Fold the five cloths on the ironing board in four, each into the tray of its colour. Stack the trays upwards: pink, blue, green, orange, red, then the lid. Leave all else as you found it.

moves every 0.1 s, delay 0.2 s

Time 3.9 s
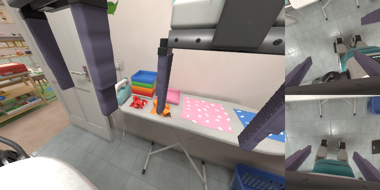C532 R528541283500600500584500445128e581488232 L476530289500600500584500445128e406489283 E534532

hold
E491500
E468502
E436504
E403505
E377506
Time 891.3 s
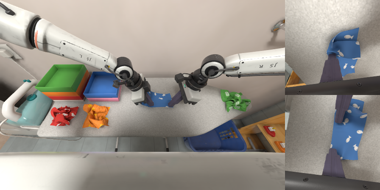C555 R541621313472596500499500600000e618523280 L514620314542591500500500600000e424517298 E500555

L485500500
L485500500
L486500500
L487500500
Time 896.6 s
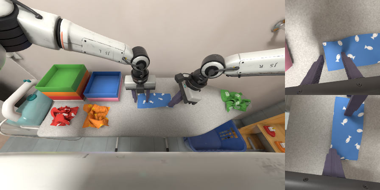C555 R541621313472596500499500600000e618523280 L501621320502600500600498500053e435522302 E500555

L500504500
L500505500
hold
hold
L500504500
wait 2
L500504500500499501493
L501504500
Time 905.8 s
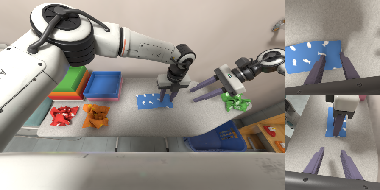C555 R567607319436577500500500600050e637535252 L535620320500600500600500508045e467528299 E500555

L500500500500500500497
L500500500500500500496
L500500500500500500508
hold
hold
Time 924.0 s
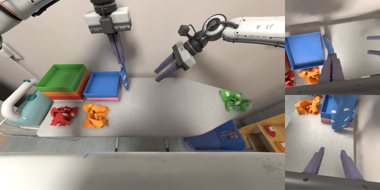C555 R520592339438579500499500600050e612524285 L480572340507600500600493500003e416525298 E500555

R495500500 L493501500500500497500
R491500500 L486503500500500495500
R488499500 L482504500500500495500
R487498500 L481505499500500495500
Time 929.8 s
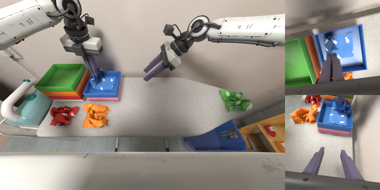C555 R507591340435576500500500600050e606524290 L443591341487599501599513493003e398535290 E500555

hold
hold
hold
hold
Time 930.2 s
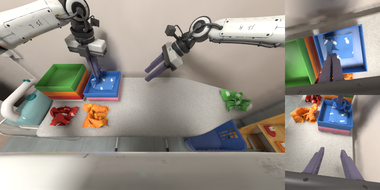C555 R508591340435576500500500600050e606524290 L444592341485599501599515493003e399535290 E500555

L503502500
L507504500
L509506501
L510506501499500501500
L510507501
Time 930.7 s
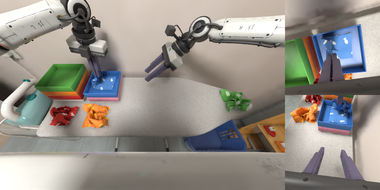C555 R508591340435576500500500600050e606524290 L446593341485599501599515493003e401536291 E500555

L510507501500500500500
L509507501
L509507500
L508507500
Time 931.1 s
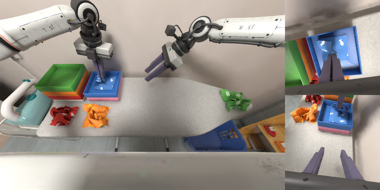C555 R508591340435576500500500600050e606524290 L451596341484599500599516493003e404537293 E500555

L506506501
L504504501
hold
hold
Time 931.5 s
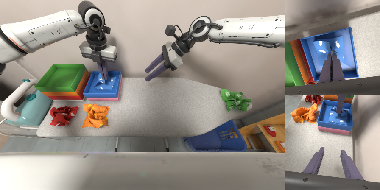C555 R508591340435576500500500600050e606524290 L453599342484599500599516493003e406538294 E500555

hold
hold
hold
hold
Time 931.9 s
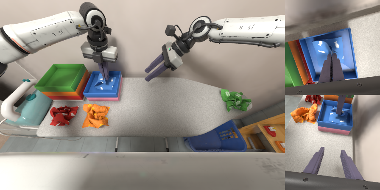C555 R508591340435576500500500600050e606524290 L454599342484599501599516493003e406538294 E500555

hold
L501500502
L503502504500500499500
L505503505
L505504504501500499500
L505506503
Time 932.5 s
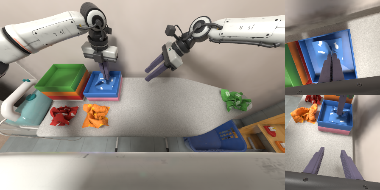C555 R508591340435576500500500600050e606524290 L455599343485599501599515493003e407539295 E500555

L504507501
L504508501
L503508501
L502507499500500499500
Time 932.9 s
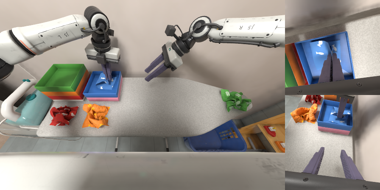C555 R508591340435576500500500600050e606524290 L457602344486599501599514493003e408540296 E500555

L502506496
L502505494500500499500
L501504494500500499500
hold
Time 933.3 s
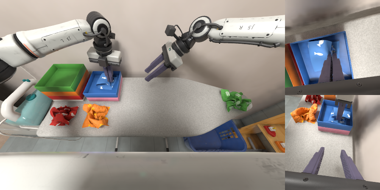C555 R508591340435576500500500600050e606524290 L458605342487599501599513494003e407541295 E500555

hold
L500500500
hold
hold
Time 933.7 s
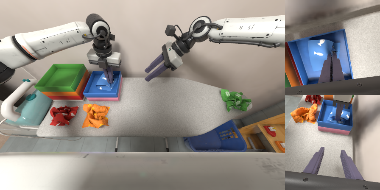C555 R508591340435576500500500600050e606524290 L458605342488599501599512494003e407542295 E500555

hold
L499501500499501499510
L499502500499501499507
L499503501500501499500
L499503501500502499500
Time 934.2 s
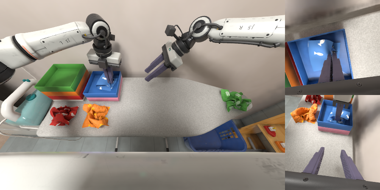C555 R508591340435576500500500600050e606524290 L458606341489599501599511493003e406542295 E500555

L499503501
L500502501500501500500
L500502500500501500500
L500501500
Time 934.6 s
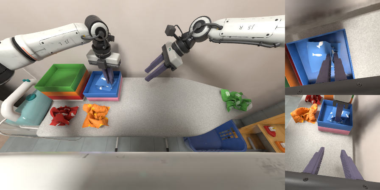C555 R508591340435576500500500600050e606524290 L457607342490599501599510491010e406543294 E500555

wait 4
L500500500500500500495
L500500500500500500495
L500500500500500500495
hold
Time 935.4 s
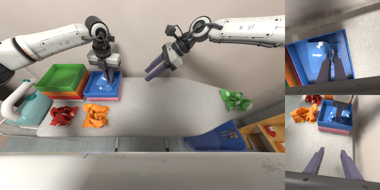C555 R508591340435576500500500600050e606524290 L457607342490599501599510490010e406543294 E500555

hold
hold
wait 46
L500499498500502500500
L500498497500504500500
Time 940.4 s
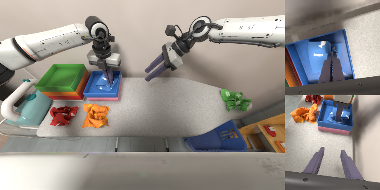C555 R508591340435576500500500600050e606524290 L457607342490599501599510490003e406543294 E500555

L500498496500504500500
L500499496500505500500
L500499496500505500500
L500500496500504500500
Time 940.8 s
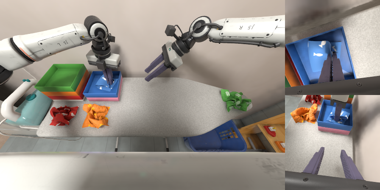C555 R508591340435576500500500600050e606524290 L457607340490599502598510483003e405542294 E500555

L501500495500503500500
L501501496500503500500
L501501498
hold
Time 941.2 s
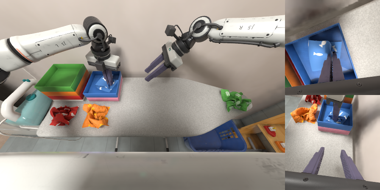C555 R508591340435576500500500600050e606524290 L458607339490599502597511478003e403542293 E500555

hold
L500500502499497500500
L499499504499494500500
L497499505500493500500
L497499505501492500500
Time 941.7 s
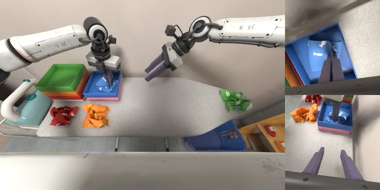C555 R508591340435576500500500600050e606524290 L458607339490599501598510482003e404542294 E500555

L496500504500491500500
L496500504500491500500
L497501503500492500500
L497501502500493500500
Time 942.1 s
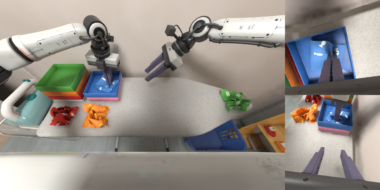C555 R508591340435576500500500600050e606524290 L456606341490599500599510493003e405543294 E500555

L498501501500496500500
hold
L500500500
hold
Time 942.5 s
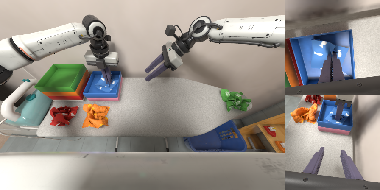C555 R508591340435576500500500600050e606524290 L455607342490599499599510501003e405543294 E500555

hold
L500499500500499500505
L500499500500499500509
hold
L500500500501500500500
hold
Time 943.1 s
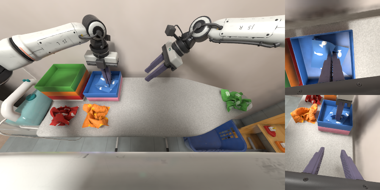C555 R508591340435576500500500600050e606524290 L455607342490599499599510502003e405543294 E500555

L499500500
hold
hold
hold
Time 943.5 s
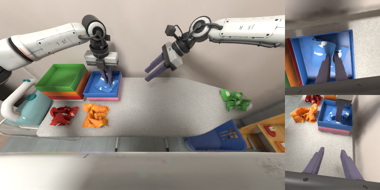C555 R508591340435576500500500600050e606524290 L455607342490599500599510502012e404543293 E500555

hold
L500500502500501500500
L500501505500503500500
L501501507499504499500
L501501507499504499500
L501501507500504499500
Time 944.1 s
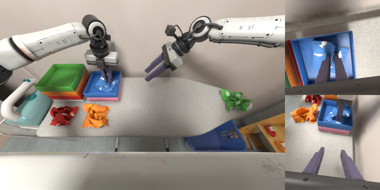C555 R508591340435576500500500600050e606524290 L455607344491600500600509498012e405543294 E500555

L501500507500504499500
L501500508500504499500
L501500508501503499500
L502500507501503500500
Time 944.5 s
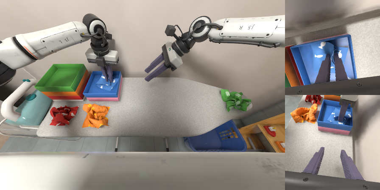C555 R508591340435576500500500600050e606524290 L455607347492600500599508492012e407543295 E500555

L502500507500503500500
L502500507500503499500
L502500505500503499500
L501500503
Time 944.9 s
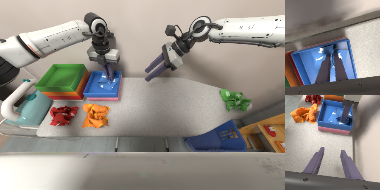C555 R508591340435576500500500600050e606524290 L456607350493600501599507488012e408543296 E500555

L500500501
hold
hold
L500500500500500500496
L500500500500500500494
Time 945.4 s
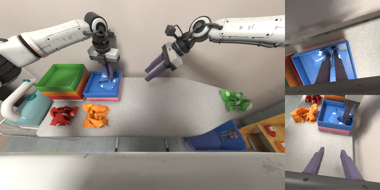C555 R508591340435576500500500600050e606524290 L456607350493600501599507487012e409543296 E500555

L500500499500500500494
hold
hold
hold
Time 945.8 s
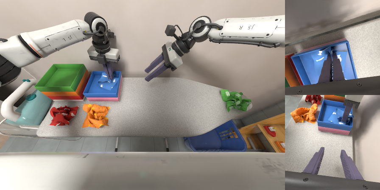C555 R508591340435576500500500600050e606524290 L456607350493600501599507487004e409543296 E500555

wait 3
R499500500 L499495497
L497490494501500499500
R499499500 L496488493
R498499500 L495488492500501499500
R497500500500499500500 L494488493
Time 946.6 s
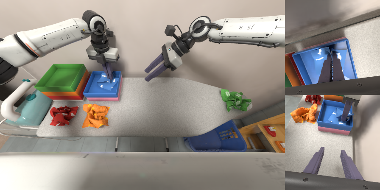C555 R508591340435576500500500600050e606524290 L455604348494600502599506487004e406541295 E500555

R497500500 L493488493499500499500
R497500500 L491488493499499496500
R496500500 L490488494499498494500
R494500500 L489488495499498494500
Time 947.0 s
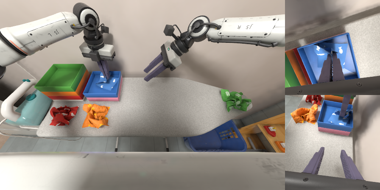C555 R506591340435576500499500600050e604524291 L452598345497600501599503486004e401540292 E500555

R493500500 L487488496499498494500
R493500500 L485489496499498493500
R491500500 L485490495499499493500
R490500500 L485492496499499493500
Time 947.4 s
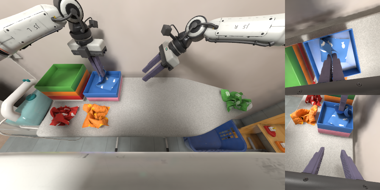C555 R503591340435576500499500600050e603524292 L446593343507600500599493490004e394539287 E500555

R489500500500500501500 L485493497499498492500
R486500500500500503500 L484495497499498490500
R483499500500500505500 L483496497499498488500e482503481
R481499500500500506500 L483496498499498487500e483501481
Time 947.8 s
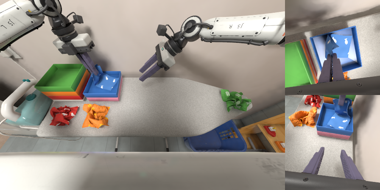C555 R499591340435576500499500600050e600524294 L441590341517598499598483492004e387540280 E500555

R479499501500500506500 L484495498499498488500e486502483
R479501500500500505500 L486496498499498488500
R480499500500500504500 L488497499499498489500
R482499500500500503500 L489498499499499491500
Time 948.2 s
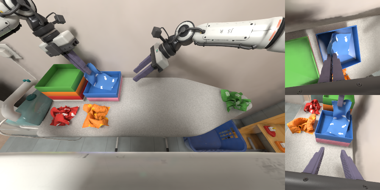C555 R491591340429570499499500600050e597528296 L434588340535594499593465495004e381541273 E500555

R484500500500501503500 L491498500500499494500
R486500500 L493498500500499496500
R487500500 L494498500500500497500
hold
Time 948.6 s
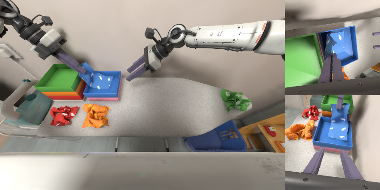C555 R483591340426567500500500600050e593530298 L429587340547588499588453497004e378543269 E500555

R498500500
R500500500
hold
hold
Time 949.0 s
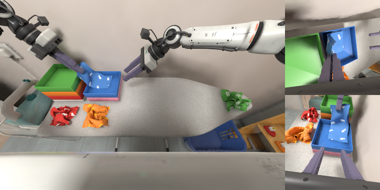C555 R480591340425567500500500600050e591529299 L428587340548587499587452497004e378543269 E500555

hold
R494500500
R488501501
R484502502
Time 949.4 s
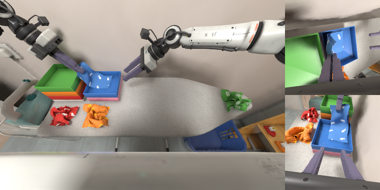C555 R479591340425567500500500600050e590529299 L428587340548588499587452497004e378543269 E500555

R483502502500501501497
R482502502
R481502502
R480503502500501500500 L500501500
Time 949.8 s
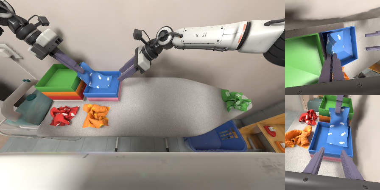C555 R472592341425566500500500600050e584530301 L428587340548588499587452497004e378543269 E500555

R480504503
R480504503500501501500
R480505502500502501500 L501500501499500501500
R480505502
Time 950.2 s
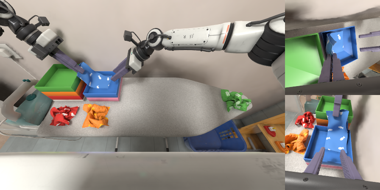C555 R462594342425566501502500600047e576531303 L428587340548588499588452497004e378543269 E500555

R480506503
R480506503500501501500 L499501500
R480506503500501501497
R480506503500501501500
